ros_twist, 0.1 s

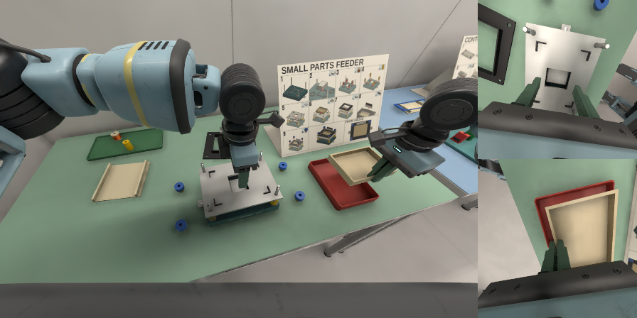R 434 -359 979, 0 1 -100, 96 26 0, 3. L 434 -2 1000, 2 1 -100, -98 -21 -2, 63. Base. Head 0 49. Camera 180 0 1337, 66 0 -75, 0 -100 0

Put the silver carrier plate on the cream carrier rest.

right_twist: {linear: {x: 0.034, y: -0.238, z: -0.066}, angular: {x: 0.00, y: 0.00, z: 0.00}}
right_gripper: {position: 0.000}
left_twist: {linear: {x: -0.130, y: -0.022, z: -0.029}, angular: {x: 0.00, y: 0.01, z: 0.13}}
left_gripper: {position: 0.063}
cmd_vel: {linear: {x: 0.000, y: 0.000}, angular: {z: 0.00}}
head: {pan: 0.00, tilt: 0.00}
